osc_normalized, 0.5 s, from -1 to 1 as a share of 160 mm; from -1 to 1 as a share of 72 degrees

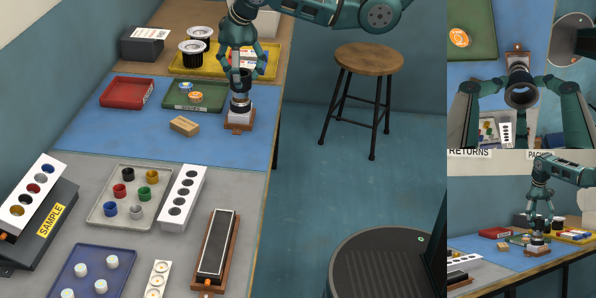R 557 -76 129, -8 7 -99, -77 63 11, 49, tips 0 -33 151, 28 16 151, -29 17 151. Base. Camera 574 1070 736, 2 -81 -59, -100 -2 0

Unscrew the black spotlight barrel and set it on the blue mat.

[-0.142, -0.304, 0.010, -0.045, -0.153, 0.028, 0.54, 0.000, 0.000, 0.000, 0.000, 0.000, 0.000, 0.000, -0.006, 0.000, 0.000, 0.000, 0.000]
